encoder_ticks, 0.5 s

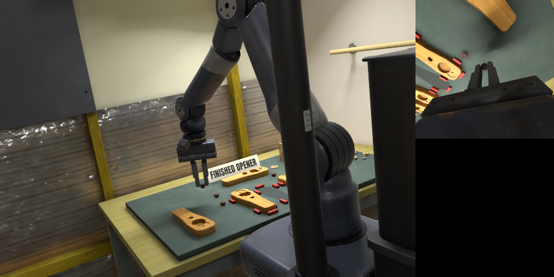R joints -13 30 98 0 52 44, 455 96 89, 1 1 -100, 52 86 1, 15. Torso joints 519. Base. Camera -515 540 437, 88 -44 -20, -47 -87 -15
1894,2393,3159,2052,2635,2553,15,519,0,0,2048

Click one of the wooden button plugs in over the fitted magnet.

2017,2254,3372,2050,2565,2432,10,519,0,0,2048
